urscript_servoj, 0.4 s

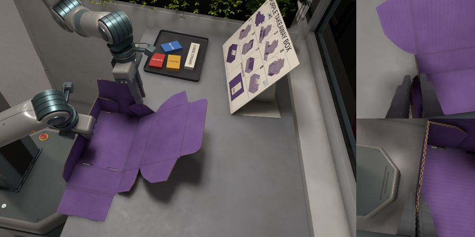R joints 1 15 -29 111 30 -92 -54, 394 -71 821, 1 34 -94, 100 -1 1, 2. L joints 21 6 -37 103 11 -107 40, 546 55 909, 21 0 -98, 0 -100 0, 18. Torso joints 919. Base. Camera 721 -516 1565, -4 61 -79, 99 16 7
servoj([0.0148, 0.2617, -0.5108, 1.9302, 0.5227, -1.5994, -0.9499]) # right
rq_move(250) # right
servoj([0.3705, 0.0984, -0.6492, 1.7966, 0.1847, -1.8608, 0.6904]) # left
rq_move(219) # left
set_torso([0.919])
set_base([0.000, 0.000, 0.0000])

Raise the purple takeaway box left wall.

servoj([0.0190, 0.2609, -0.5114, 1.9245, 0.5279, -1.6028, -0.9524]) # right
rq_move(255) # right
servoj([0.3734, 0.0918, -0.6528, 1.7718, 0.1891, -1.8505, 0.6834]) # left
rq_move(241) # left
set_base([0.000, 0.000, 0.0001])
